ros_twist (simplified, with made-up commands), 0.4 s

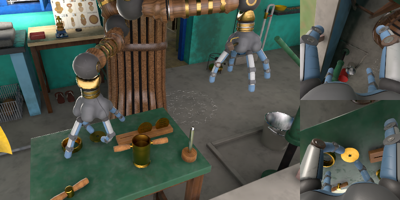R 598 -137 25, 0 0 -100, 67 75 0, 49, tips 0 -34 165, 129 0 171, -1 35 166, -126 0 172. L 446 419 184, 13 6 -99, 1 -100 -6, 195, tips 0 110 179, 110 0 179, 0 -110 179, -110 0 179. Base. Camera 1266 27 609, -84 4 -54, 4 100 1

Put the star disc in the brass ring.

right_twist: {linear: {x: 0.050, y: -0.104, z: 0.071}, angular: {x: 0.00, y: 0.00, z: -0.02}}
right_gripper: {position: 0.034}
right_thumb: {thumb_x: 0.000, thumb_y: 0.005, thumb_z: -0.003}
right_index: {index_x: -0.015, index_y: 0.000, index_z: 0.008}
right_middle: {middle_x: 0.001, middle_y: -0.008, middle_z: -0.003}
right_ring: {ring_x: 0.014, ring_y: 0.000, ring_z: 0.005}
left_twist: {linear: {x: 0.000, y: 0.000, z: 0.000}, angular: {x: 0.00, y: 0.00, z: 0.00}}
left_gripper: {position: 0.195}
left_thumb: {thumb_x: 0.000, thumb_y: 0.000, thumb_z: 0.000}
left_index: {index_x: 0.000, index_y: 0.000, index_z: 0.000}
left_middle: {middle_x: 0.000, middle_y: 0.000, middle_z: 0.000}
left_ring: {ring_x: 0.000, ring_y: 0.000, ring_z: 0.000}
cmd_vel: {linear: {x: 0.000, y: 0.000}, angular: {z: 0.000}}
